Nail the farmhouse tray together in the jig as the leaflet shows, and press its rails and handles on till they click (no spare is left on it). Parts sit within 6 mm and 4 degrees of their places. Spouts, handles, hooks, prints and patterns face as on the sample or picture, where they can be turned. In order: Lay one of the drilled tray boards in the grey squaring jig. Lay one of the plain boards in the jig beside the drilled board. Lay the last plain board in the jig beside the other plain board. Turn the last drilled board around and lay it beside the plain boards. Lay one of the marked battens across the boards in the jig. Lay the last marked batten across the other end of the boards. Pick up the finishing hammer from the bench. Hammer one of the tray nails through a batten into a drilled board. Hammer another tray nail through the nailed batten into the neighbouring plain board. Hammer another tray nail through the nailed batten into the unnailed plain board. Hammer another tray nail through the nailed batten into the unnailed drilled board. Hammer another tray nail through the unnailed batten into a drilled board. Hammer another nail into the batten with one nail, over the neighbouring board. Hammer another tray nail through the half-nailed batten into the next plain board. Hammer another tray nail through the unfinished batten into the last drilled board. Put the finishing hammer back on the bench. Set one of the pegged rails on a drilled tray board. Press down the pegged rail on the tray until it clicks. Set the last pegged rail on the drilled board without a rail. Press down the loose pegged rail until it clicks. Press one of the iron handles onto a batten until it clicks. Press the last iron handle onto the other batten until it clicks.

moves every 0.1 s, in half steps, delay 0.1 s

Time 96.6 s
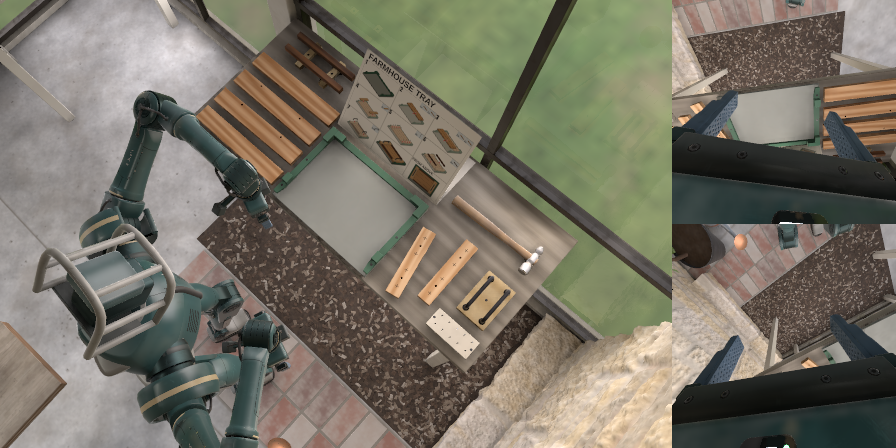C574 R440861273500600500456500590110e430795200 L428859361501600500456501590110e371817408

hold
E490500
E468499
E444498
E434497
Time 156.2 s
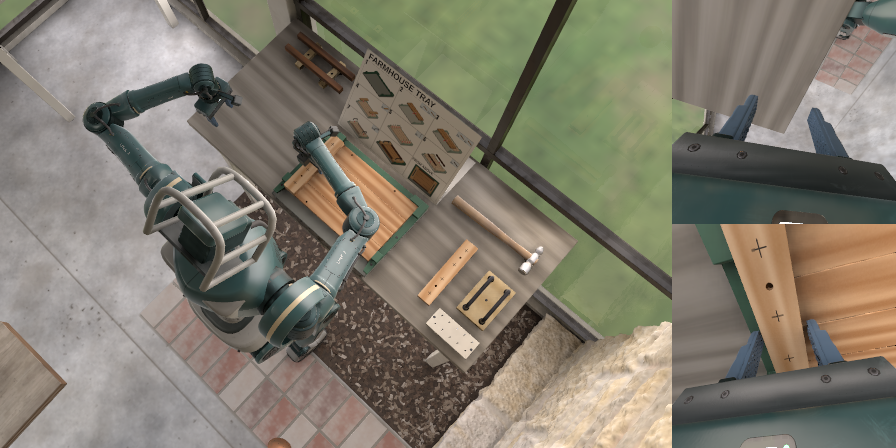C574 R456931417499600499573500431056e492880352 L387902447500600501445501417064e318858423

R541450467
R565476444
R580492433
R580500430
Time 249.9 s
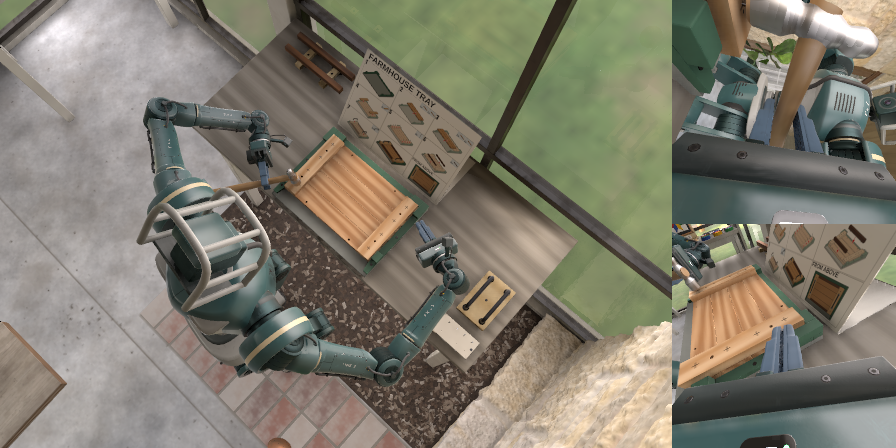C574 R536915364461532586591500542002e506904261 L420913395517500401494400499024e349873434

L518648493511500548500
L509538502497500510500
L481350506490500447500
L491462498501500488500e490480500
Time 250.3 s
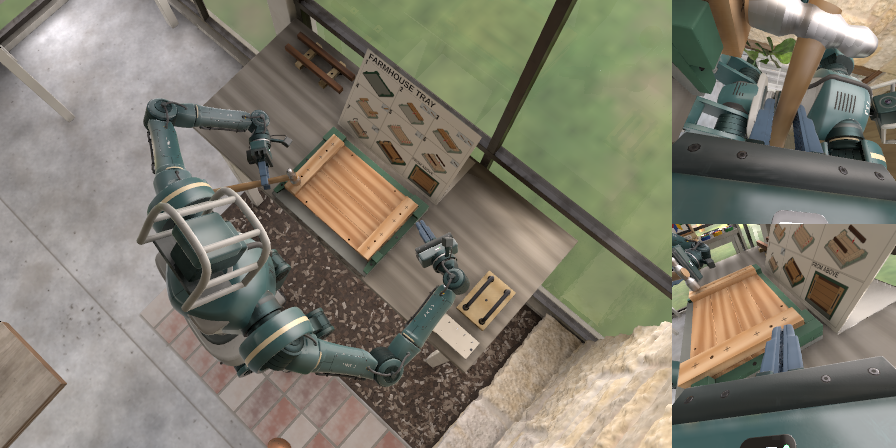C574 R536915364461532586591500542002e506904261 L420913395517500401494400499024e348874433

L518650493511500548500
L508538503499500512500
L479350504490500447500
L491462496501500488500
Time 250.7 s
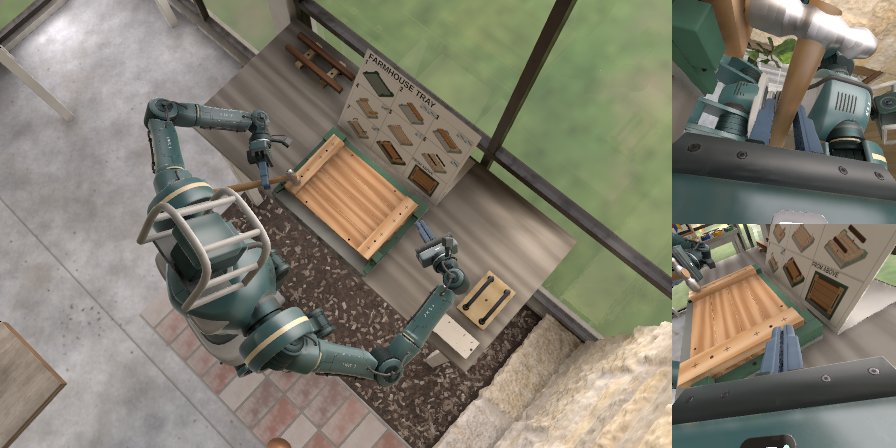C574 R536915364461532586591500541002e506904261 L420917394516502401498400498024e349874434

L518648493511500548500e556546512
L508538503496500512500
L480350507490500447500
L490462497501500488500
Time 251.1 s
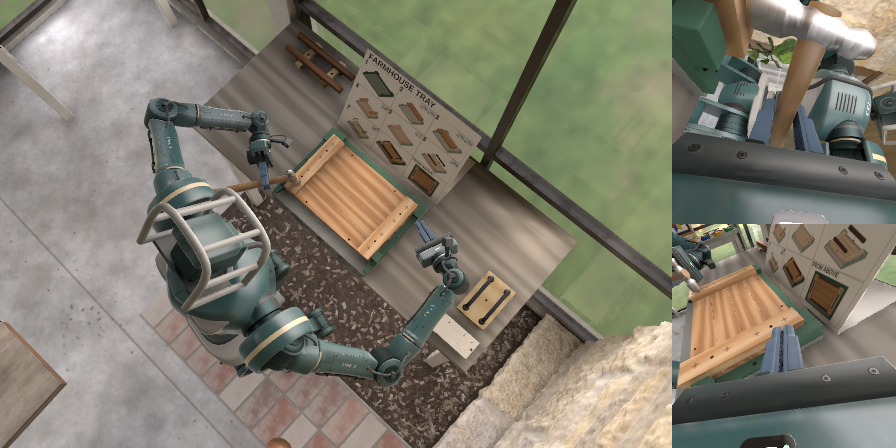C574 R536915364461532586591500541002e506904261 L420914395517499401494400500024e349874434

L519650492511500548500
L509540502499500512500
L481350506491500446500
L491462498501500488500e486478499
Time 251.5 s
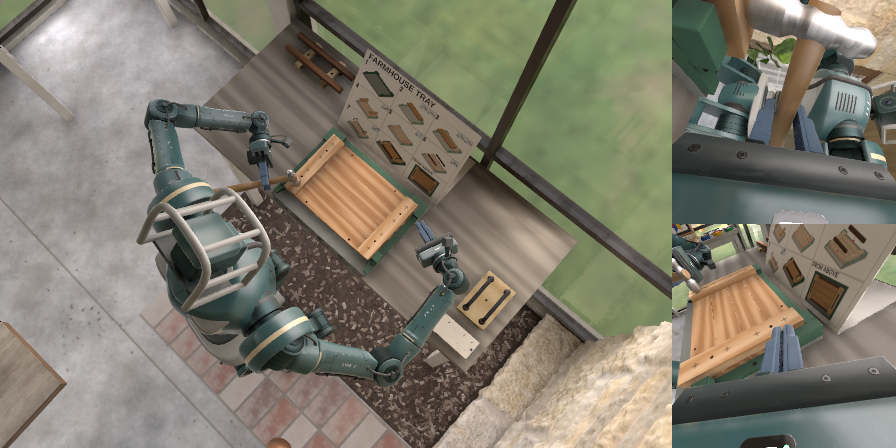C574 R535915364461532586591500541002e506904261 L420918394516501401499400499024e348875433

L518648493511500548500e556542512
L508538503497500510500
L477328508489500439500
R496496495 L469324501491500443500
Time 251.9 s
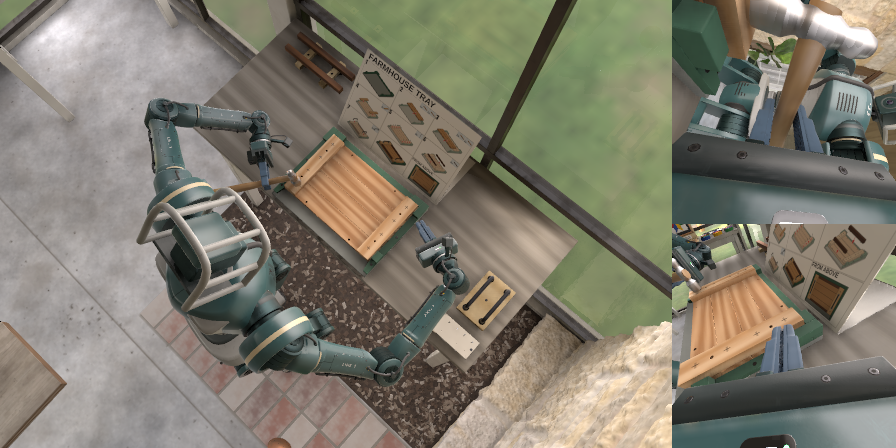C574 R536915364461532586591500541002e506904261 L420914395517500401494400499023e349874434

L484432498495502476500
hold
hold
L500498497500500497500
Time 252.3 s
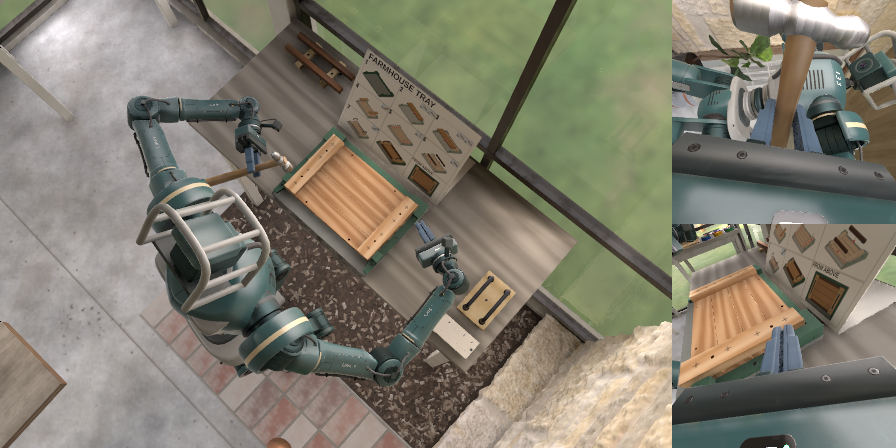C574 R535915364461532586591500542002e506904261 L416892395515492402469405503023e341867432

hold
R498502506 L506498499
R488504526 L531494489500494497500
R475506549 L561490476500488497500
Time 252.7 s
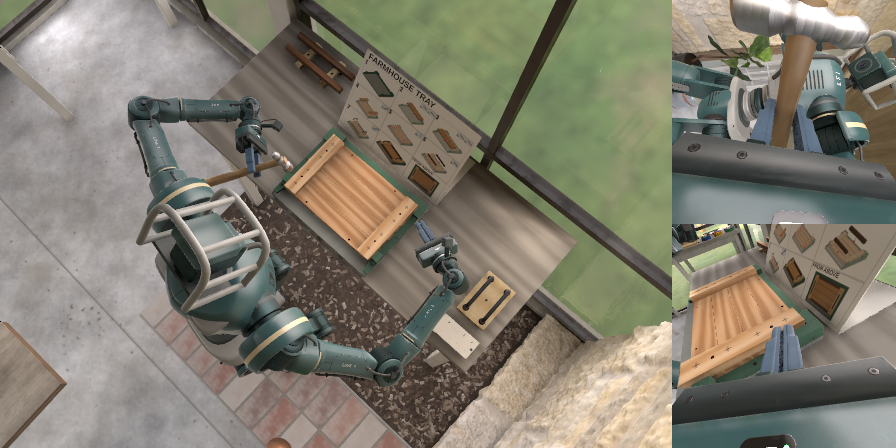C574 R535915364461532586591500542002e506904261 L416892395515491402469405503023e342868432

R468510566 L584488468497486498500
R465512569502502501500 L597486465497482498500
R474516551 L602486464497480498500e554518515
R485522526 L603486463497482498500
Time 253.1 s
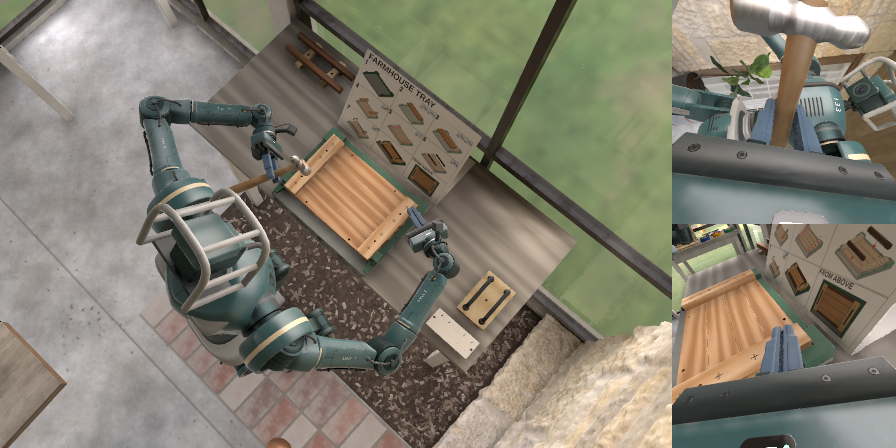C574 R529917377461532586591500541002e505906269 L433890389525490404468405501023e349872434

R496528509 L603486463497482498500
R500528500 L603486463497480498500
R500524497 L602486464497480498500
R500526497 L605488464498480499500
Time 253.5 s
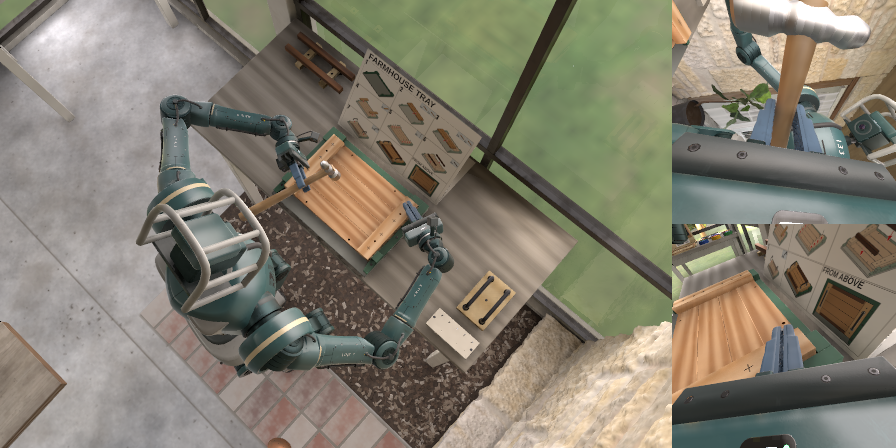C574 R527921381461530587591500541002e504908272 L456887381538487409466406499023e363877437

R500528497 L607488465498482499500
R500530497 L604486466497482498500
R500532497 L604486466497480498500
R500534497 L605486467497480498500e579516485
